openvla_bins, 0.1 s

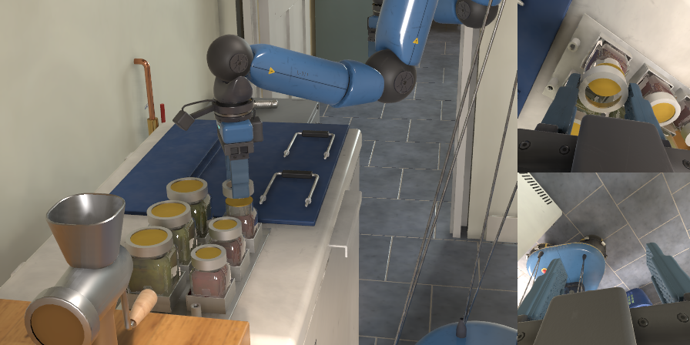R 347 -315 2184, 5 92 40, 62 -34 71, 94. L -36 19 1366, 5 92 40, 18 39 -91, 53. Base. Camera 677, -5 -92 -40

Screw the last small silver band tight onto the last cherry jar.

128 128 128 128 128 128 255 128 128 128 128 128 128 112 128 128 128
